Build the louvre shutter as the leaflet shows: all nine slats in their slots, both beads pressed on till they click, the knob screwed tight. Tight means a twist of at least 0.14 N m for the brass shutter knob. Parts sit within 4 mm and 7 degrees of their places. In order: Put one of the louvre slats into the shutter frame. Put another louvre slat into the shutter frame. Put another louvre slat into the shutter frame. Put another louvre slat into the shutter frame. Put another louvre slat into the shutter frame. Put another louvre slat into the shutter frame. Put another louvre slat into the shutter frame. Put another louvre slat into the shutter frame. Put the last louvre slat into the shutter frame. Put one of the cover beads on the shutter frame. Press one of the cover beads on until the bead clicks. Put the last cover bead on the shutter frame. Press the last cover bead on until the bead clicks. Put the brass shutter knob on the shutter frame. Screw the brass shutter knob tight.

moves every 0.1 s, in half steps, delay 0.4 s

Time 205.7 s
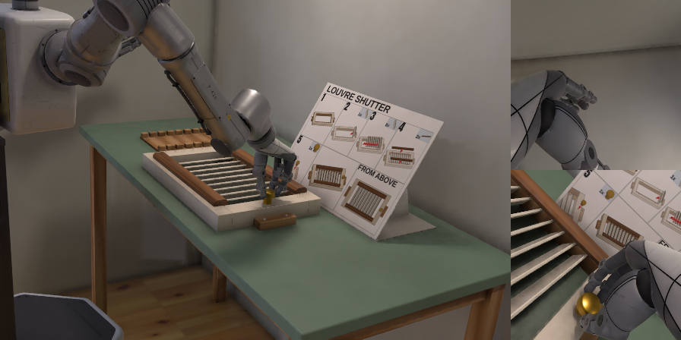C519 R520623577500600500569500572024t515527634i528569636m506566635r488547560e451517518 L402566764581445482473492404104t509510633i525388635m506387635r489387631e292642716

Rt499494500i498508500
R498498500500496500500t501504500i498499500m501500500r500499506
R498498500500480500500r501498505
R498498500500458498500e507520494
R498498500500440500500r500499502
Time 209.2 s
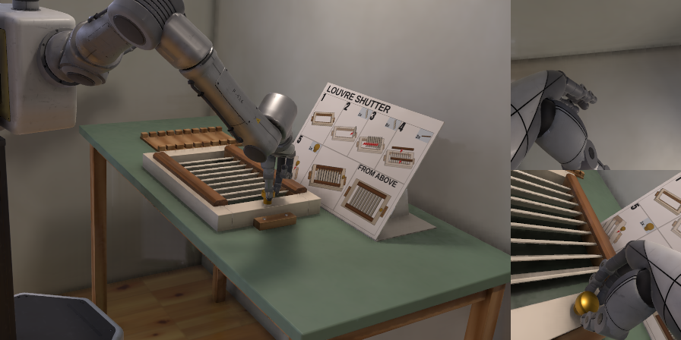C519 R521623577500600500530500595019t515529634i526568636m507562633r489544565e457522519 L402566763581445482473492404104t509510633i525388635m506387635r489387631e292642716

Rt503531488m500493496
R488498511t503531488r500502499
Rt503531488
Rt502524492i497486495m500496498
Rt501508498i499495499m500499500r500499500
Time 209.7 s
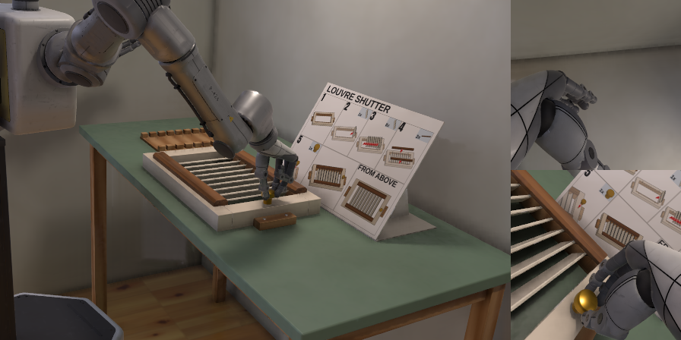C519 R521623576501600500569499573017t515531634i527570636m507560632r489545561e451518518 L402566763581445481473492404104t509510633i525388635m506387635r489387631e292642717

R488496513t500499500i500501500m500501501
R488496513500500502500m500502501
R488494511i500501500m501503501
R488492511t500500499i500501500
R490486510t500498500i500503500m501505501
R489464506t499494500i499506499m501513501r500499503
R491442496t499491500i499508499m501518501r500499506
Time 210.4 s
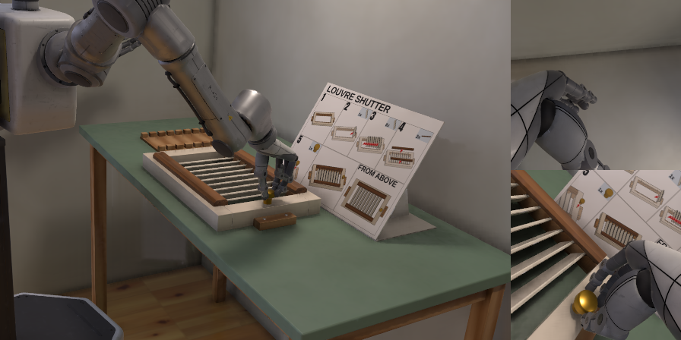C519 R521623576501600500569500572020t515529634i527571636m506559632r489546560e451517518 L402566763581445481473492404104t509510633i525388635m506387635r489387631e292641717

R492426471t498490500i499509499m501519501r500499507
R491422449t498490500i500509500m500514501r500499506e439460500
R492426430t499495500i500506500r500499505
R488436421t500499500m500502501
R489452427m500500501
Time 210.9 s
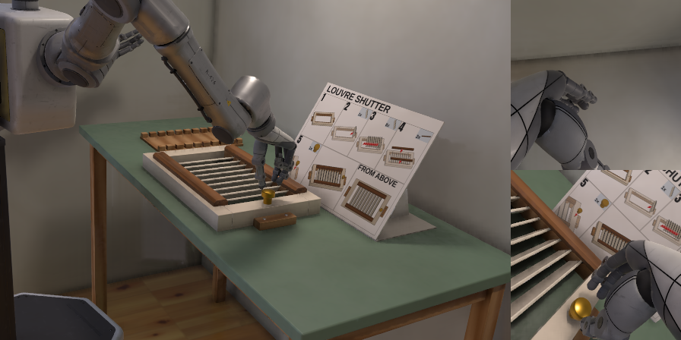C519 R520614576500600500569500572039t514522634i526579636m507576634r489545564e448512520 L401566764581444482473492404104t509510633i525388635m506387635r489387631e292642717

R492466440r500500501
R495482464
hold
hold
hold
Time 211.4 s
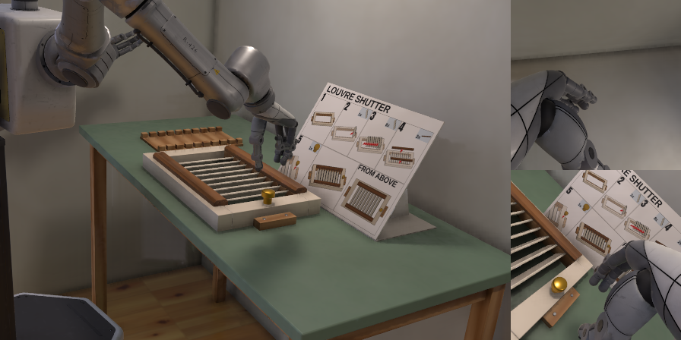C519 R518598558501600500569499572054t513516634i526586635m507586635r489544571e432504519 L401566764581444482473492404104t509510633i525388635m506387635r489387631e292642716

hold
hold
hold
hold
hold
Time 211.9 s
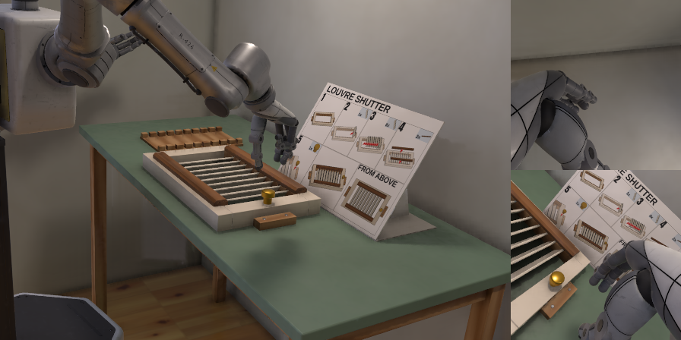C519 R518597555500600500569500572053t513516634i526586635m507585635r489544571e430503519 L402566764581445482473492404104t509510633i525388635m506387635r489387631e292642716

hold
hold
hold
hold
hold
